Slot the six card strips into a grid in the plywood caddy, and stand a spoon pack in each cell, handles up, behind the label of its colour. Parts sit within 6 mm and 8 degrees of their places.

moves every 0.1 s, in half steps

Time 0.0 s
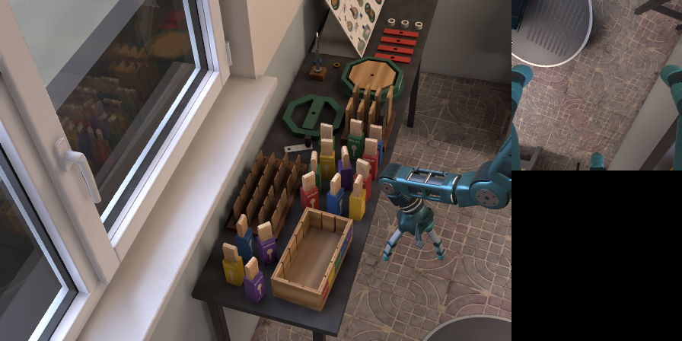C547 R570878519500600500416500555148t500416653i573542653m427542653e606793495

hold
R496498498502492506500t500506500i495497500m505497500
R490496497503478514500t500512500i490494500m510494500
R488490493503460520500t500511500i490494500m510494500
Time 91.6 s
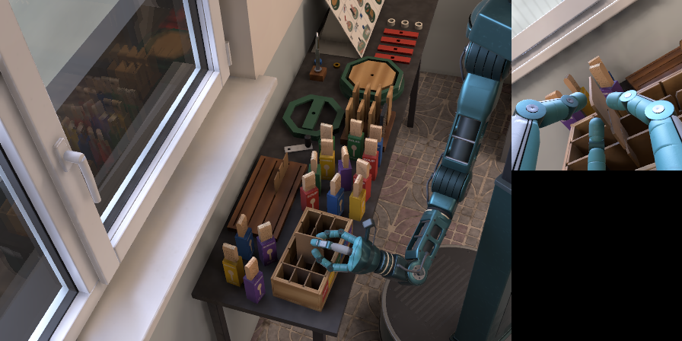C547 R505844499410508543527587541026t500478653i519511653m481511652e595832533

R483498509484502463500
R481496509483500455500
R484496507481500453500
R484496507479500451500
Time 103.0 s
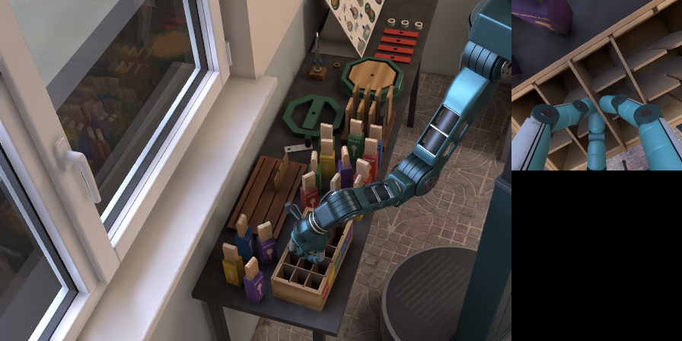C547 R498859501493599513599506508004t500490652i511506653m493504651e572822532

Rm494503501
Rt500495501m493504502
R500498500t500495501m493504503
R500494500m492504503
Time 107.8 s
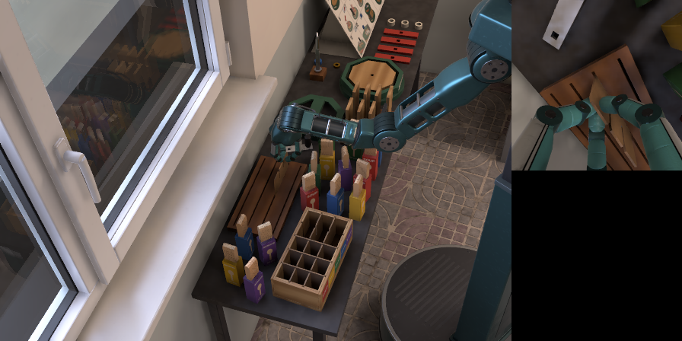C547 R486864597490599504516505402001t500493652i510506652m494504652e559819570

hold
Ri486492492m513492491
hold
R500498500
R500486500
R500470500
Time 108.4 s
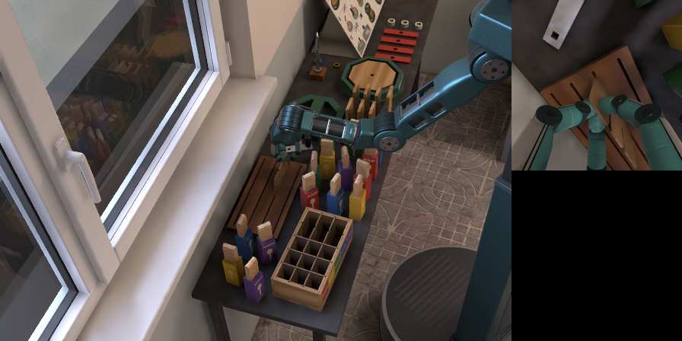C547 R486863597490599504516505402000t500493652i510506652m494504652e559819570

R500436500508496502500
R500406498520488505500
R500386496529482510500
R502378494535478510500
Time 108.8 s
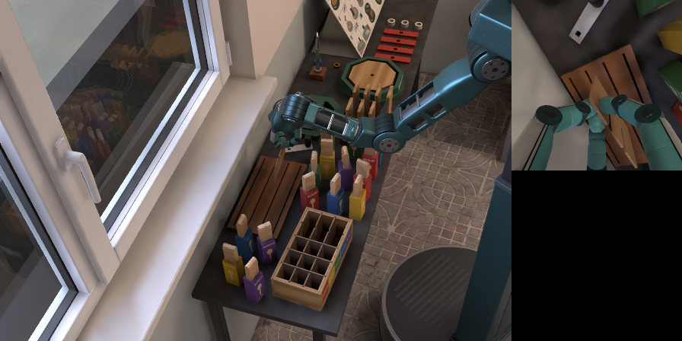C547 R485845597485598515523518404000t500493652i510506652m494504652e558819568

R507374486541474513500
R512380473547470513500
R526404439551468515500
R538432408553466515500
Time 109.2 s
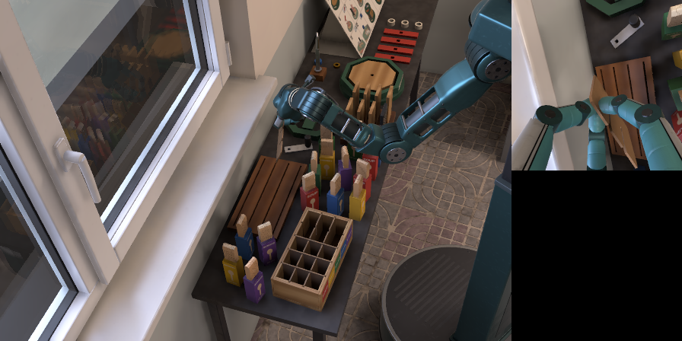C547 R488821592471587540537549421000t500493652i510506652m494504652e562822559

R547466387557464515500
R549490381557464517500
R549502383555466517500
R545504388553466515500
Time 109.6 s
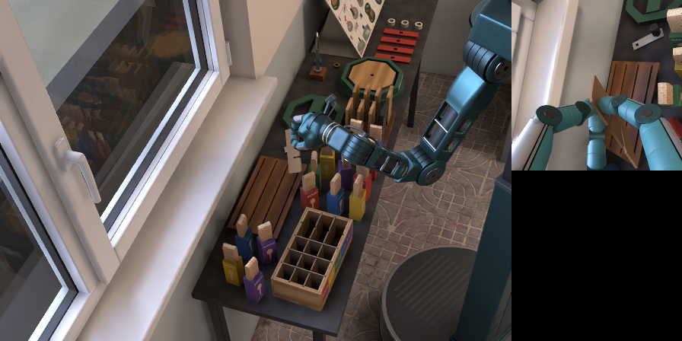C547 R497816568449562560545578457000t500493652i510506652m494504652e583833549

R545506388551466515500
R545508388551468515500
R547508383551468515500
R547508379549466515500
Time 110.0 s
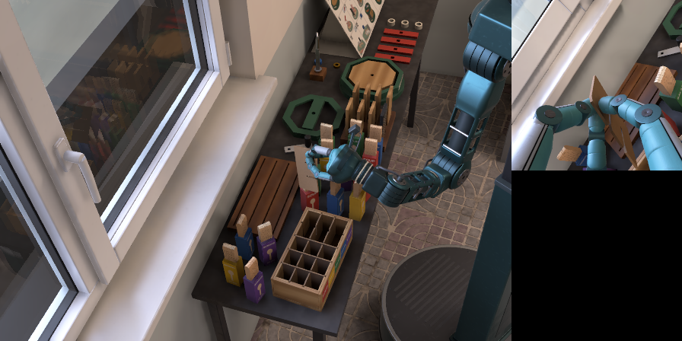C547 R506816546430532563541591499000t500493652i510506652m494504652e599838550

R548512377547468513500
R545524385543472513500
R535552412537476510500
R521576445530480508500
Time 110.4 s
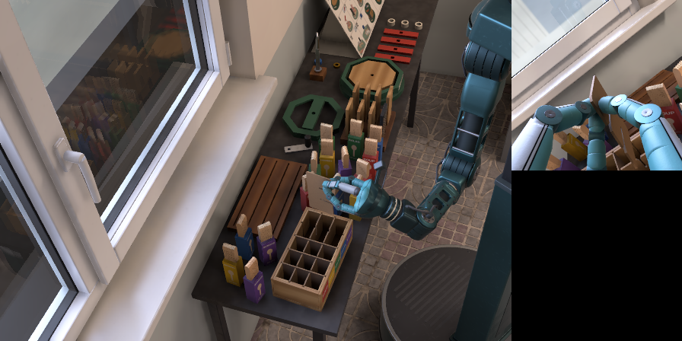C547 R515820523416507554529590534000t500493652i510506652m494504652e606839551

R510576475518486505500
R502560492510492503500
R500534498
R500514500
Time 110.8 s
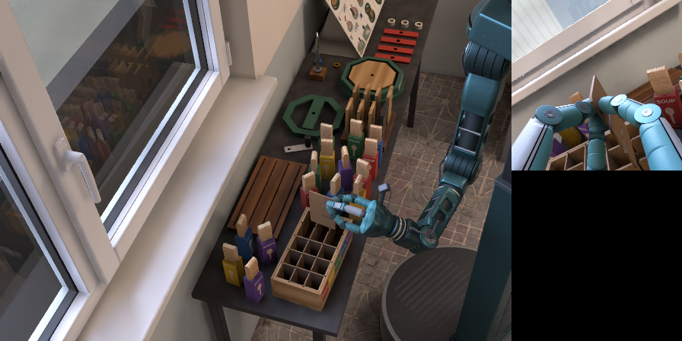C547 R516832519413500549524587544000t500493652i510506652m494504652e608840553

hold
hold
R500502502500492500500
R502506502502484500500
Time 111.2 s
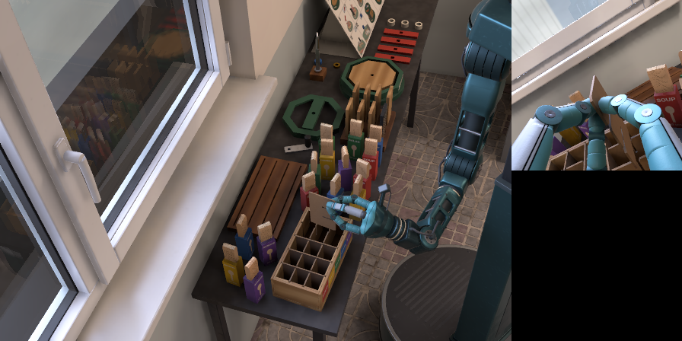C547 R516832519412500547523587544000t500493652i510506652m494504652e608840554

R502510504502484502500
R502514504500488502500
R500520502500492500500
R500524500
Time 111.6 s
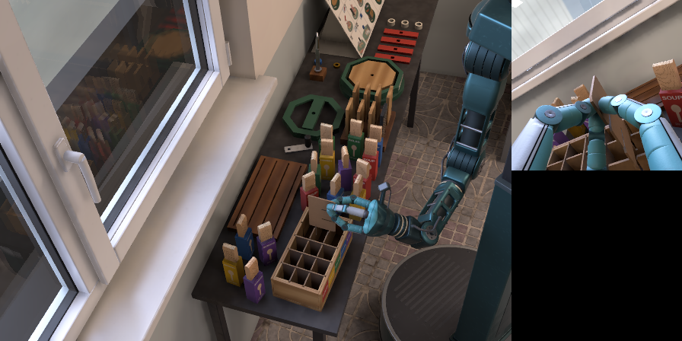C547 R516835520408499539519587547000t500493652i510506652m494504652e611840558

R500528500
R500532500
R500530500
R500524500
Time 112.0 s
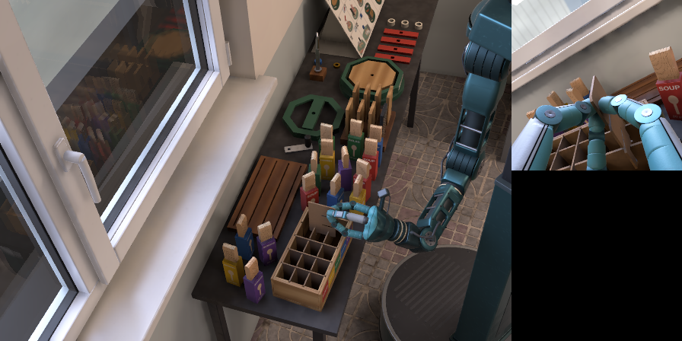C547 R516841520408499538518586547000t500493652i510506652m494504652e610840557

R500518500
R500512500
hold
hold
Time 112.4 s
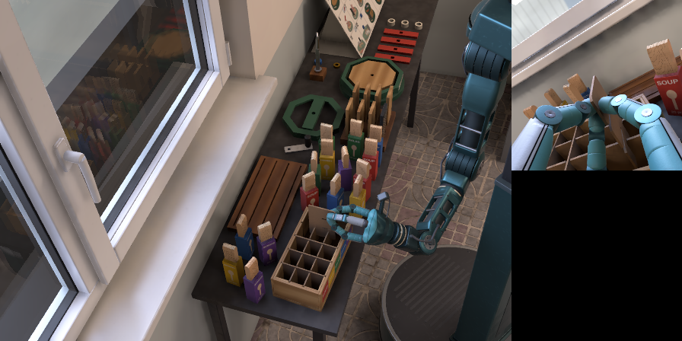C547 R516844519408499538519586547000t500493652i510506652m494504652e610840557

hold
Rt500505497i493496496m507496496
Rt500501500i499500500m501500500
R498500502t500499500i501500500m499500500
Rt500498500i501501500m499501500
R500500500t500498499i501501499m498501499
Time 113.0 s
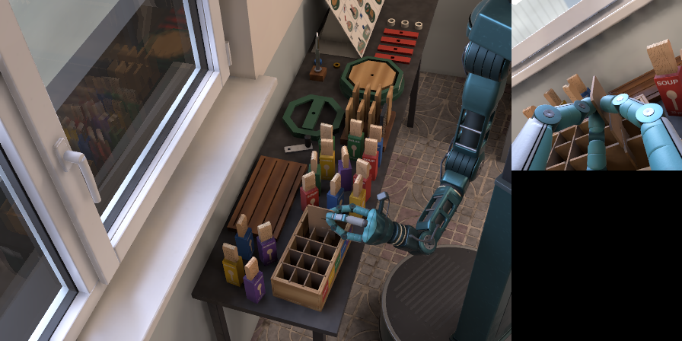C547 R516844520408499538519586547004t500491653i512507653m492504653e610840557

Rt500497499i502501499m498501499
Rt500491500i507504500m491505500
Rt500489500i509505500m490506500
Ri506503501m492505501
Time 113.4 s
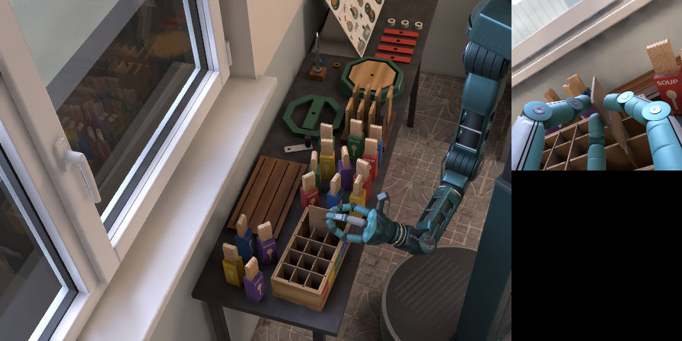C547 R516844520408499538519586547019t500483652i518510652m486508652e610840557

Rt500496500i501501500
hold
hold
R496500502498502494500
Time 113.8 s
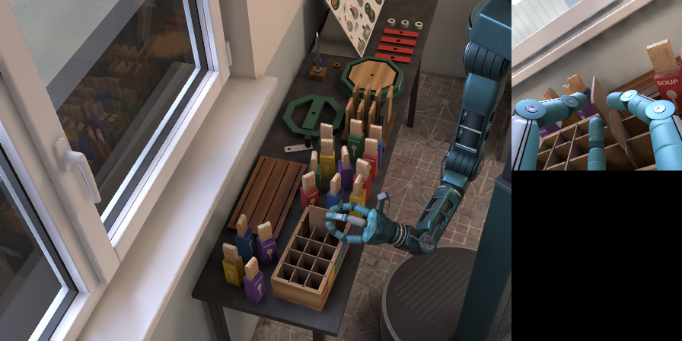C547 R516844520408499538519586547026t500479652i519511652m482511653e610840557

R492498504493502484500
R488498507488502471500
R485496509484500461500
R484496507483500457500
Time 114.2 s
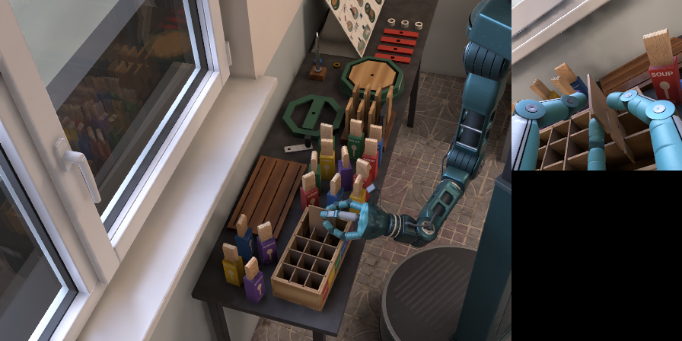C547 R513844521411523539539584539026t500479652i519511652m482511653e611840558

R484496505483502457500
R484496505483502457500
R486496505483502457500
R486498505481500457500
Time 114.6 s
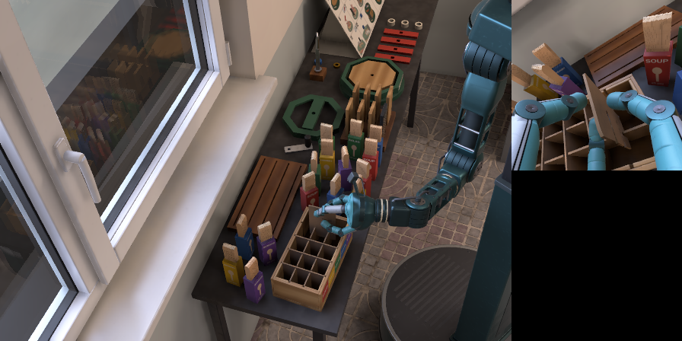C547 R510844522423554535563572528026t500479652i519511652m482511653e609840556

R486500505481500455500
R486500507481502453500
R484500505481502449500
R484502505479500449500
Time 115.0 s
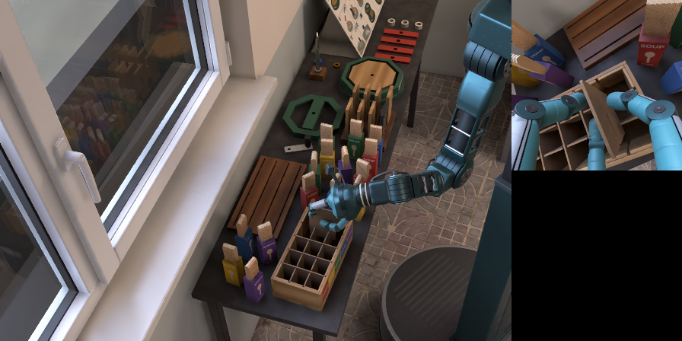C547 R508845523443578528582553520026t500479652i519511652m482511653e600838550

R484502505479500449500
R484502507479502449500
R484504507479502447500
R484506507479502447500
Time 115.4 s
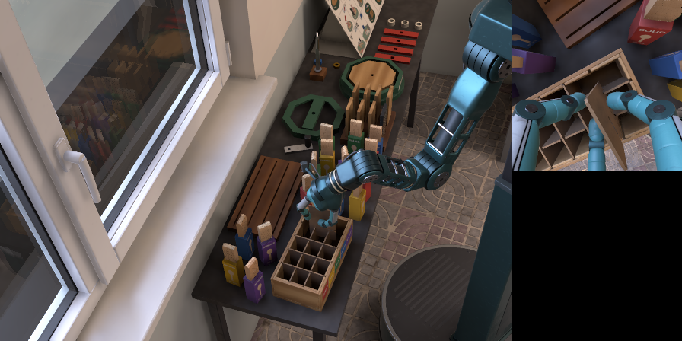C547 R505847524481597513598517513026t500479652i519511652m482511653e583832545

R484506507479500449500
R484508505479502449500
R486510507479502449500
R486512507479502449500
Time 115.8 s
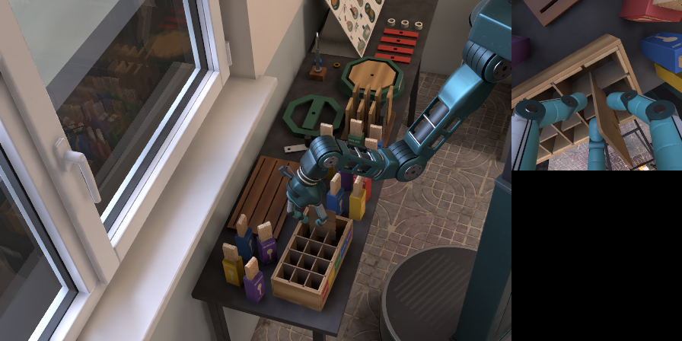C547 R503849525518598499598482512026t500479652i519511652m482511653e566823546

R488516507479502449500
R488518505479502453500
R490518503482502459500
R494516502486502469500
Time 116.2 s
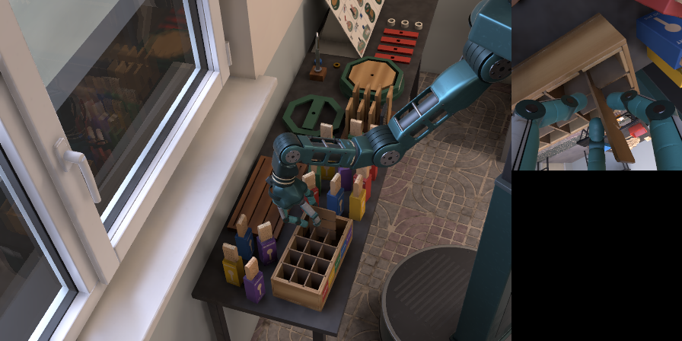C547 R502852526549586486587453515026t500479652i519511652m482511653e552812550

R498512502489502477500
R500508502495502488500
R500504502498500496500
hold
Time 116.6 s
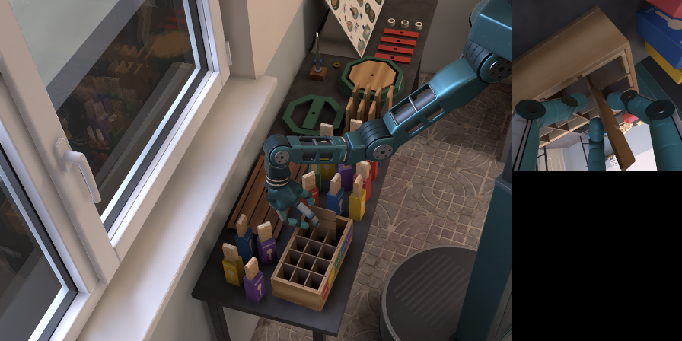C547 R502853526556581482583446517026t500479652i519511652m482511653e548807551

hold
Rt500502500i498499500m503499500
R500502498500498500500t500504500i496498500m504497500
Rt500504500i496498500m505497500
Rt500504500i496498500m505497500
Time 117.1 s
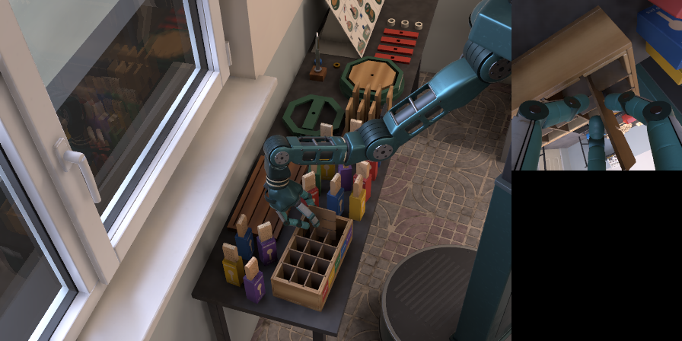C547 R502854526556581483582446518019t500482652i516509652m485509653e548807551

R502500500t500504500i496498500m505497500
Rt500504500i496498500m505497500
Rt500504500i496498500m505497499
Rt500504500i496498500m505497499
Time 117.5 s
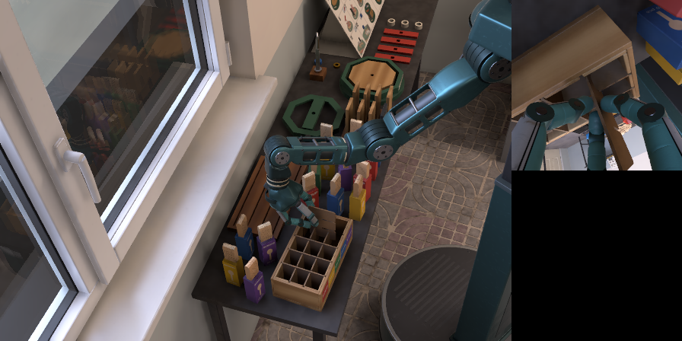C547 R502854526556581483582446518008t500487652i512507653m491505653e548807551

Rt500504500i496497500m505497500
Rt500504500i499500500m499500500
Rt500505500
Rt500505500i500500499m499500499
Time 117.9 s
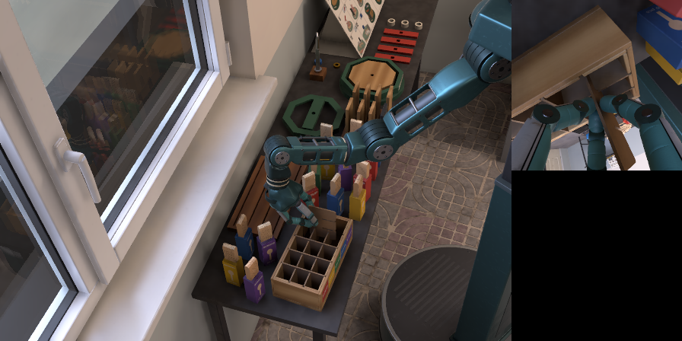C547 R502854526556581483583446518004t500491653i511507653m492505653e548807551

Rt500502498i495497497m505497498
Rt500505496i489494494m510494495
Rt500508494i484491491m515492491
Rt500510494m514492491
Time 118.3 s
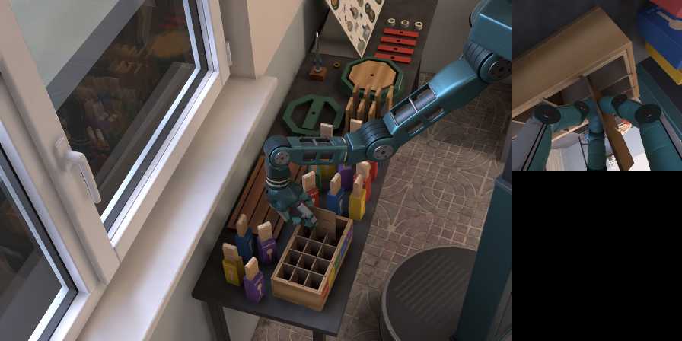C547 R502854526556581483582446518001t500493652i510506652m494504652e548807551

Rt500509495
hold
hold
hold
R500490500
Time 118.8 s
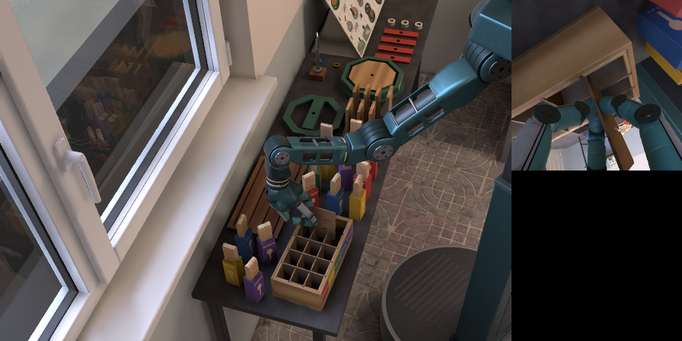C547 R502854526556581483582446518000t500493651i510506652m494504652e548807551

R500476500
R500464500
R500458500
R500458500508504500500
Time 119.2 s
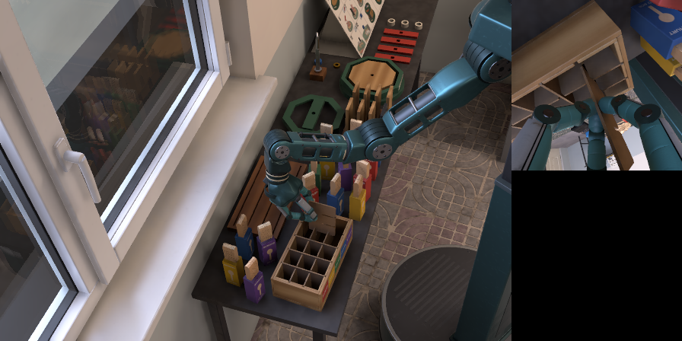C547 R502847526556581483583446518000t500493651i510506652m494504652e547806551

R500460500518510503500
R502468498530518508500
R502476496539524512500
R502482496545526517500m514492491
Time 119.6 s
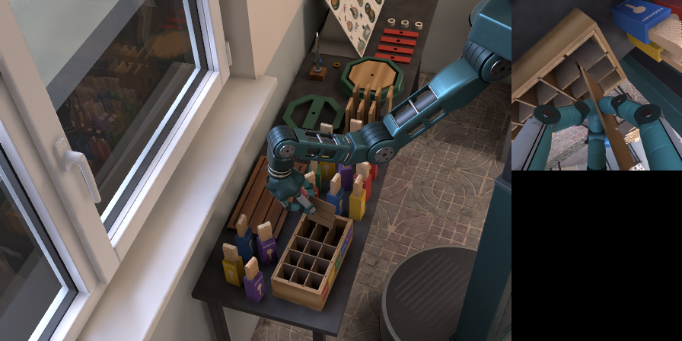C547 R502841526550586492586450497000t500493651i510506652m494504652e548805546

R502484496545522523500
R506486496546518531500i486492492
R508486494548514537500
R510488493546508541500
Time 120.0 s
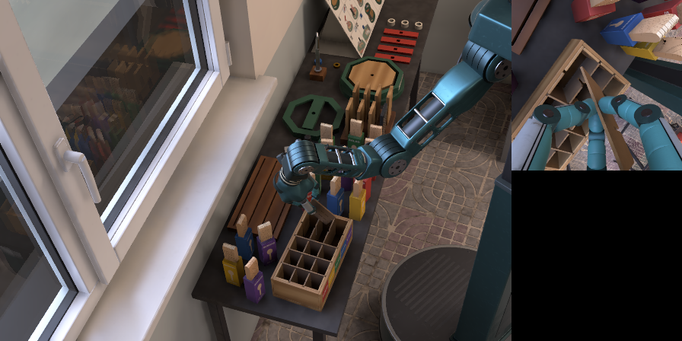C547 R502838526531594516592474471000t500493651i510506652m494504652e554809536

R513492491541502545500
R515496491537494546500
R516498493533488548500
R518500493529480552500
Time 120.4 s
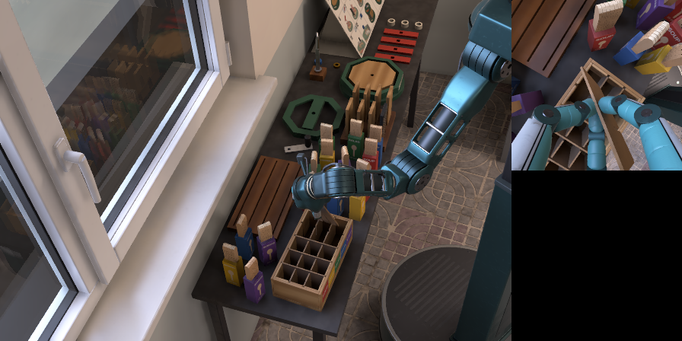C547 R504836524499591541595514472000t500493651i510506652m494504652e568818530

R520502493529474554500
R522504493525466556500
R522506493523458553500
R522508495517454547500
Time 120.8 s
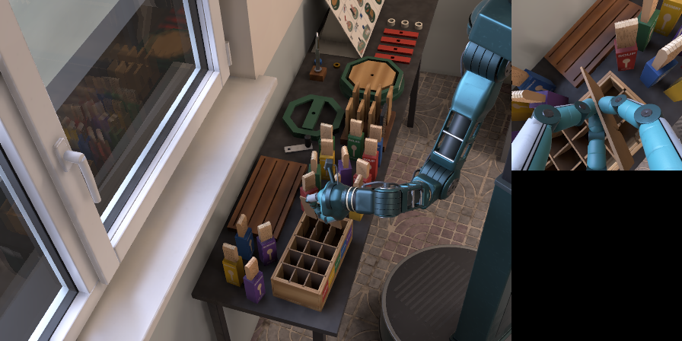C547 R507836523455574550585553499000t500493651i510506652m494504652e589832537

R520510495514456537500
R514518497509468525500
R510524497505482514500
R504520498504492506500
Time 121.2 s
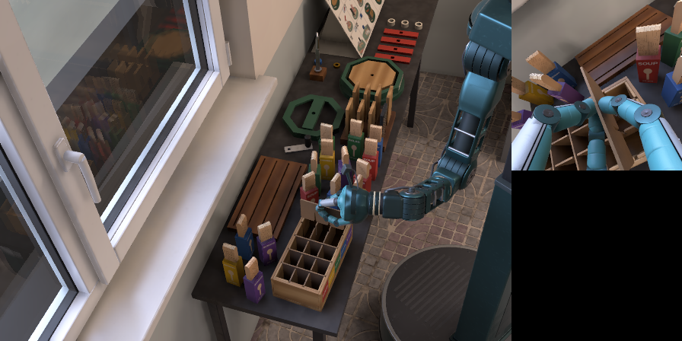C547 R510838522431559541570568521000t500493651i510506652m494504652e603839549

hold
hold
hold
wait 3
Re504490504
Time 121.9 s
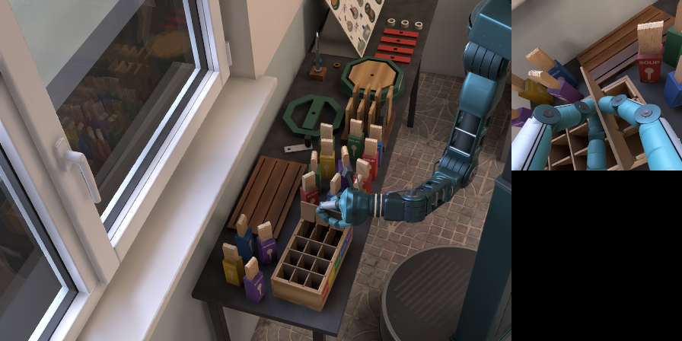C547 R510840522430558541570568523000t500493651i510506652m494504652e603839550

Re506482506
R500502500e506476506
Re506476506
Re506472508
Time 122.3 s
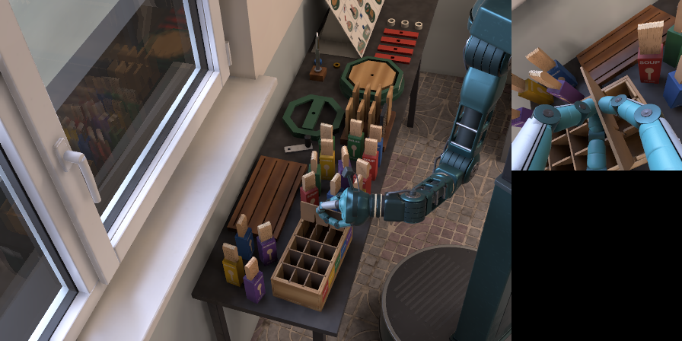C547 R510840522430558541570568523000t500493651i510506652m494504652e604834551

Re506468508
Re506464508
Re506460506
Re504458506
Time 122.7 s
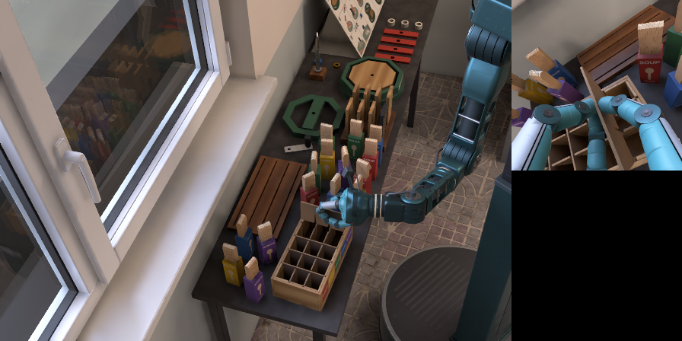C547 R510840522430558541570568523000t500493651i510506652m494504652e605827552

Re504458504
Re504458504
Re502458502
Re502458502
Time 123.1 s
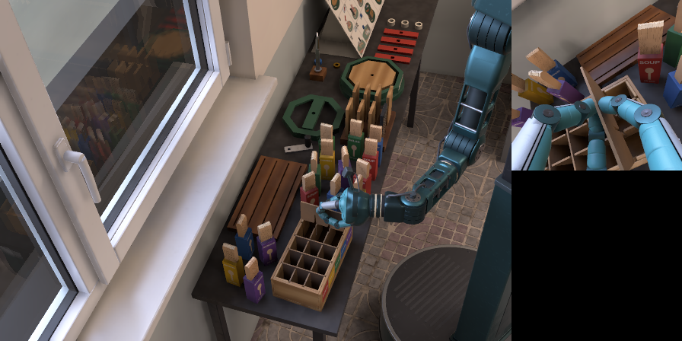C547 R510840522430558541570568523000t500493651i510506652m494504652e606818553

Re500458500
Re500456498
R500500500498500500500e498456498
Re498456498
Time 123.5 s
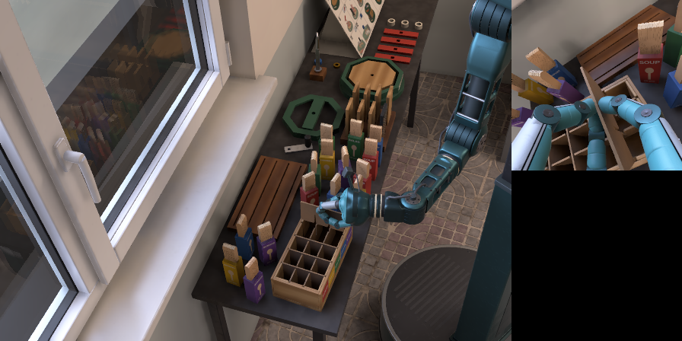C547 R510840522430558540570568523000t500493651i510506652m494504652e605809552

Re496456496
Re494456494
Re494456492
Re494462494
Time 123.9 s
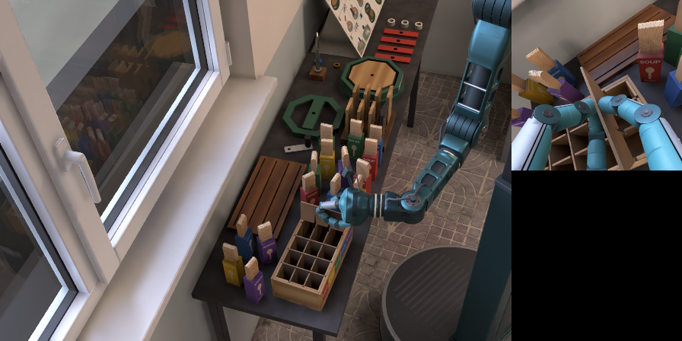C547 R510840522430558540569568522000t500493651i510506652m494504652e604800551

R502498502e496470494
Re496478496
R500498500
Re496490496
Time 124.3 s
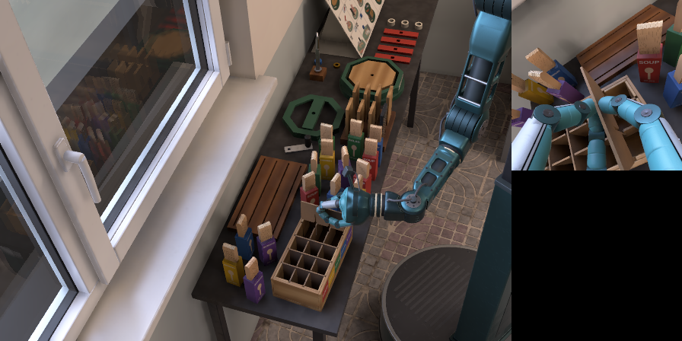C547 R510840522430559540570568522000t500493651i510506652m494504652e603795550

hold
hold
hold
hold
R500504502500498498500
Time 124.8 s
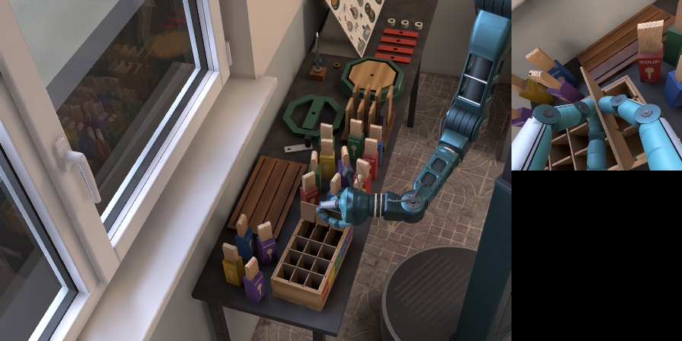C547 R510840522430559540570568522000t500493651i510506652m494504652e603794550

R498510504500498496500
R498512504500500496500
R498512502
R500508500498500498500
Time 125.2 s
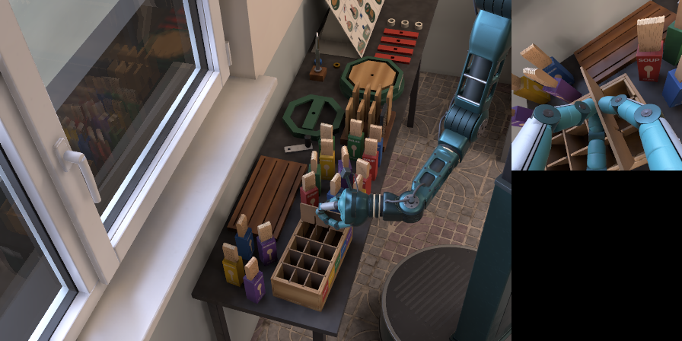C547 R509842523431560540571567523000t500493651i510506652m494504652e602794549

R500504500
hold
hold
hold
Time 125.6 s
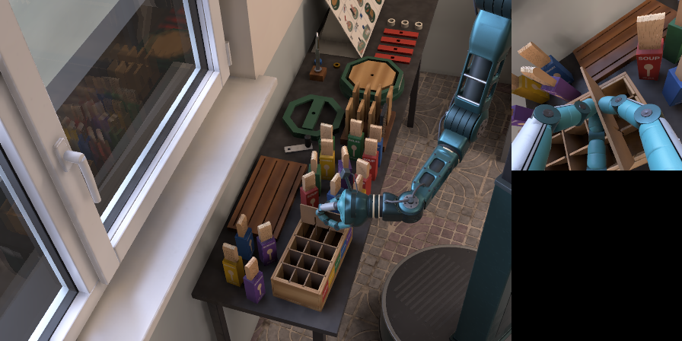C547 R509843523431561539571566522000t500493651i510506652m494504652e602794550

R500500498502500502500
R500502498504500504500
R500506498
R500510500
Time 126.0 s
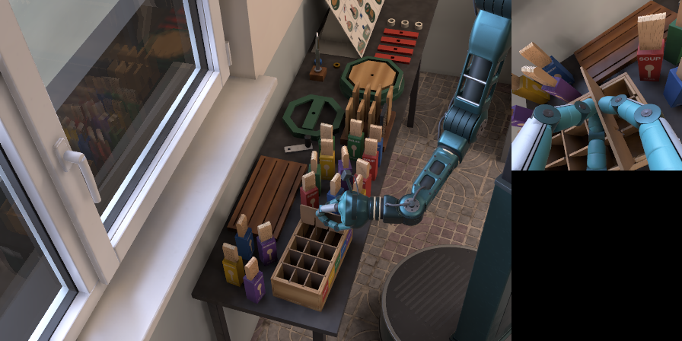C547 R509844522430559540570567524000t500493651i510506652m494504652e602794549

R500512500
R500510502
R500508500
R500508500
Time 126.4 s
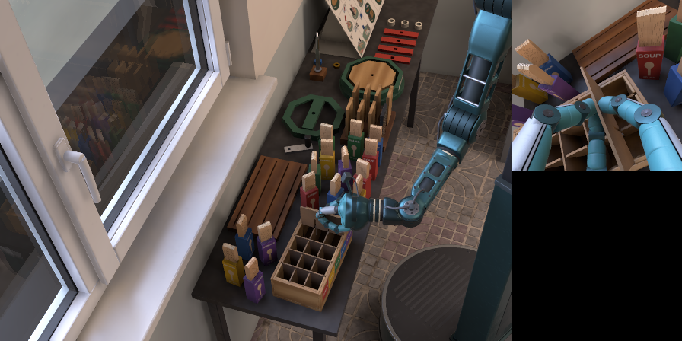C547 R509846522430559540570567523000t500493651i510506652m494504652e601794548

hold
hold
hold
R500510500498502500500t500507497i489494495m511494494
R500522502t500505498i491495496m509495495
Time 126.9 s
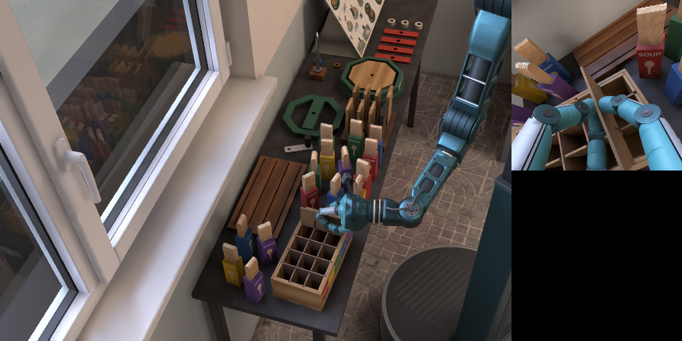C547 R509847522430559540570567523001t500493652i510506653m494504652e600793547

R498534502t500504498i493496496m507496496
R498540500498500498500t500503498i493496496m506496496
R500534500m505497497
R500522500498500496500t500503499i494496497
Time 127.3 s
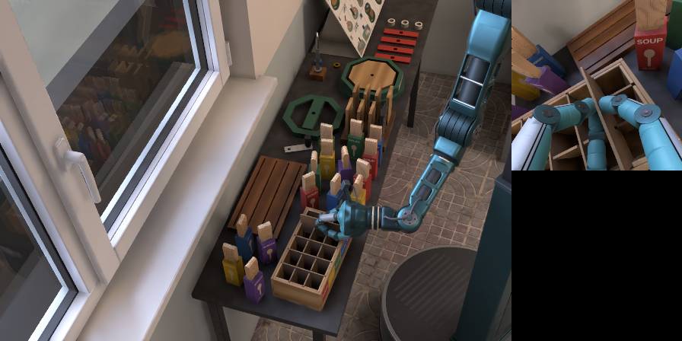C547 R509853522431560540571567522001t500492652i510506653m493504652e597792543

R500514502493502486500t500502499m505497498
R498506502488502471500i494497497m504497498
R498504504482500461500
R496502504479500457500
